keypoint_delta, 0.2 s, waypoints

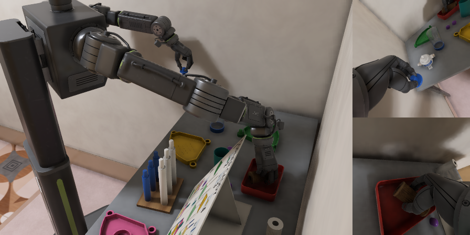R 271 776 810, -5 98 20, 24 21 -95, 33, tips 13 17 104, 20 62 105, 6 63 105, -9 36 47, -18 35 42. L 14 628 1327, 0 100 0, -96 0 27, 8, tips 13 -29 104, 20 -50 105, 6 -49 105, -9 -36 47, -18 -35 43. Base. Camera 810, -2 55 83, 100 3 0

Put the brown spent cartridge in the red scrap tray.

R501510501504503488498498513t500499500i500501500m500501500r500499500l500500500 L500500500507500498492500502t503484494i498512495m500506497r500501500l500500500 B500500500
